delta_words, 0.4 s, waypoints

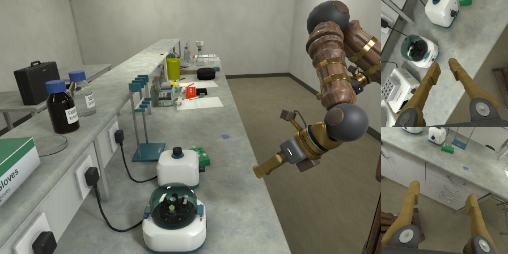R 540 344 1003, -86 49 -16, -19 -2 98, 100. L 159 349 531, -58 71 39, 72 23 65, 20. Camera 533, -2 40 92, 100 5 0

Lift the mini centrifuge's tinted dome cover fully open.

R right 0 L left 105 down 79 near 30 tipnear 11 ccw 9 tipleft 6
